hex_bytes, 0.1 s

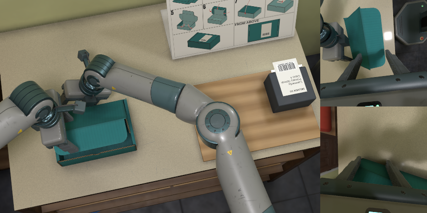R -266 1281 423, -44 89 -10, 87 45 21, 80. L -233 1112 296, 12 99 0, 22 -3 -97, 75. Base. Camera 1324, 0 95 32, 100 0 0

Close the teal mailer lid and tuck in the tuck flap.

8008008008008008005F77F582188285E80280869B800800800
